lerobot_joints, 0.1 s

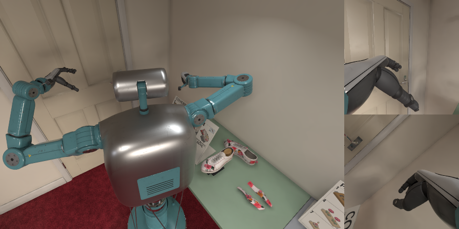R joints -7 107 8 133 26 -52 85, 499 -376 369, 49 -15 -86, 86 -5 50, 12, tips 15 28 124, 15 65 126, 7 43 74. L joints 34 68 24 126 99 -68 52, 397 275 563, 28 -76 -59, -91 -2 -41, 96, tips 15 12 123, 21 -106 124, 4 -106 125. Torso joints 350. Base. Camera -525 97 1038, 71 -27 -65, -34 -94 2
{"right_j1.pos": -6.6, "right_j2.pos": 106.9, "right_j3.pos": 7.6, "right_j4.pos": 133.5, "right_j5.pos": 26.0, "right_j6.pos": -52.2, "right_j7.pos": 85.3, "right_grip.pos": 12, "right_thumb_x.pos": 15.1, "right_thumb_y.pos": 27.7, "right_thumb_z.pos": 124.4, "right_index_x.pos": 15.4, "right_index_y.pos": 65.5, "right_index_z.pos": 125.6, "right_middle_x.pos": 6.6, "right_middle_y.pos": 43.4, "right_middle_z.pos": 74.0, "left_j1.pos": 34.1, "left_j2.pos": 67.9, "left_j3.pos": 23.9, "left_j4.pos": 126.3, "left_j5.pos": 98.6, "left_j6.pos": -67.8, "left_j7.pos": 51.8, "left_grip.pos": 100, "left_thumb_x.pos": 15.1, "left_thumb_y.pos": 11.9, "left_thumb_z.pos": 123.1, "left_index_x.pos": 21.2, "left_index_y.pos": -105.6, "left_index_z.pos": 124.3, "left_middle_x.pos": 4.1, "left_middle_y.pos": -106.2, "left_middle_z.pos": 125.3, "t1.pos": 349.9, "forward.pos": 0.0, "left.pos": 0.0, "turn_left.pos": 0.0}

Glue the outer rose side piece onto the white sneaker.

{"right_j1.pos": -10.9, "right_j2.pos": 95.7, "right_j3.pos": 18.9, "right_j4.pos": 131.1, "right_j5.pos": 31.7, "right_j6.pos": -58.4, "right_j7.pos": 69.7, "right_grip.pos": 12, "right_thumb_x.pos": 15.2, "right_thumb_y.pos": 27.6, "right_thumb_z.pos": 124.4, "right_index_x.pos": 15.2, "right_index_y.pos": 65.9, "right_index_z.pos": 125.7, "right_middle_x.pos": 6.5, "right_middle_y.pos": 43.4, "right_middle_z.pos": 74.2, "left_j1.pos": 34.0, "left_j2.pos": 67.8, "left_j3.pos": 23.9, "left_j4.pos": 126.3, "left_j5.pos": 98.5, "left_j6.pos": -67.8, "left_j7.pos": 51.7, "left_grip.pos": 100, "left_thumb_x.pos": 15.1, "left_thumb_y.pos": 11.9, "left_thumb_z.pos": 123.1, "left_index_x.pos": 21.2, "left_index_y.pos": -105.6, "left_index_z.pos": 124.3, "left_middle_x.pos": 4.1, "left_middle_y.pos": -106.1, "left_middle_z.pos": 125.3, "t1.pos": 350.1, "forward.pos": -0.1, "left.pos": 0.0, "turn_left.pos": 0.0}
